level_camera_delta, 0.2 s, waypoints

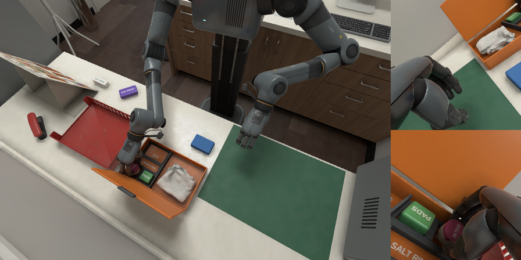R -298 754 210, -13 95 -28, -46 -31 -83, 33, tips 17 22 123, 26 71 125, 6 70 124, -13 42 57. L 152 672 296, -9 98 -16, 46 18 87, 27, tips 17 -25 123, 25 -68 124, 6 -69 125, -15 -69 121. Base. Camera 800, -5 89 45, 100 5 0

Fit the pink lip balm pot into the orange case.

R499508499501500499485t501515496i499491498m500496499r500501500 L499500499500500500501t500500500i500500500m500501500r500501500 B500500500
